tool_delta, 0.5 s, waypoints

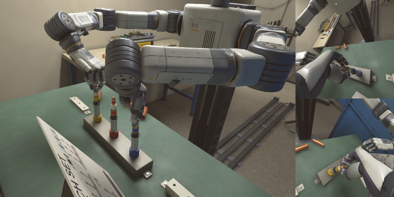R -166 317 643, 0 100 0, 95 0 -32, 3, tips 15 37 124, 24 57 125, 6 54 124, -10 40 64, -21 39 58. L -11 321 470, -1 100 1, -13 1 -99, 23, tips 15 -28 124, 24 -66 125, 6 -66 125, -10 -40 66, -21 -39 60. Base. Camera 502, 3 48 88, 100 -7 0

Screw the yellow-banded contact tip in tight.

R501500500500500610497t502512497i499493498m500496498r500500496l500501497 L500500499500500500501t500500500i500500500m501500500r500500500l500500500 B500500500
